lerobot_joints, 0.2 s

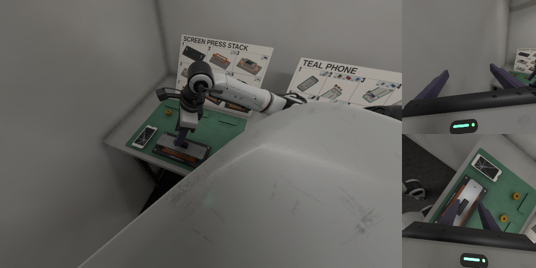R joints 32 49 -32 125 -118 95 -1, 424 -206 72, 24 22 -94, 78 -62 6, 58. L joints 6 44 70 134 -80 89 -4, 361 385 427, 91 -41 -11, -41 -91 0, 128. Torso joints 346. Base. Head -42 52. Camera 125 -50 506, 45 -41 -79, -68 -74 0
{"right_j1.pos": 32.1, "right_j2.pos": 49.5, "right_j3.pos": -31.6, "right_j4.pos": 125.2, "right_j5.pos": -117.9, "right_j6.pos": 95.2, "right_j7.pos": -1.3, "right_grip.pos": 45, "left_j1.pos": 5.9, "left_j2.pos": 43.9, "left_j3.pos": 69.9, "left_j4.pos": 134.2, "left_j5.pos": -80.3, "left_j6.pos": 88.9, "left_j7.pos": -3.7, "left_grip.pos": 100, "t1.pos": 346.4, "forward.pos": 0.0, "left.pos": 0.0, "turn_left.pos": 0.0, "pan.pos": -42.5, "tilt.pos": 52.4}

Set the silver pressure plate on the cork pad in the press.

{"right_j1.pos": 32.3, "right_j2.pos": 49.0, "right_j3.pos": -32.1, "right_j4.pos": 125.9, "right_j5.pos": -118.7, "right_j6.pos": 95.7, "right_j7.pos": -0.3, "right_grip.pos": 45, "left_j1.pos": 5.9, "left_j2.pos": 43.9, "left_j3.pos": 69.9, "left_j4.pos": 134.2, "left_j5.pos": -80.3, "left_j6.pos": 88.9, "left_j7.pos": -3.7, "left_grip.pos": 100, "t1.pos": 346.5, "forward.pos": 0.1, "left.pos": -0.1, "turn_left.pos": 0.0, "pan.pos": -42.4, "tilt.pos": 52.4}
